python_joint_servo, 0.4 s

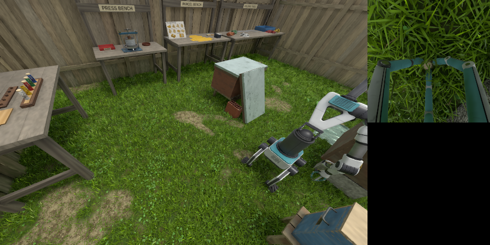R joints 8 22 -12 76 19 -50 9, 321 -383 19, 0 0 -100, 100 -3 0, 22, tips 0 -21 198, 14 9 198, -13 8 198. Torso joints 28. Base. Camera -1294 9 1446, 39 57 -72, 85 -53 5
arm.servo_j([0.134, 0.375, -0.201, 1.334, 0.326, -0.869, 0.159])
arm.gripper.move(0.022)
arm.move_thumb(0.000, -0.021, 0.198)
arm.move_index(0.014, 0.009, 0.198)
arm.move_middle(-0.013, 0.008, 0.198)
torso.move(0.028)
base.move(0.000, 0.000, 0.000)

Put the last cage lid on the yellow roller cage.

arm.servo_j([-0.004, 0.405, -0.155, 1.594, 0.299, -0.990, 0.216])
arm.gripper.move(0.007)
arm.move_thumb(0.000, -0.015, 0.196)
arm.move_index(0.006, 0.004, 0.195)
arm.move_middle(-0.007, 0.004, 0.195)
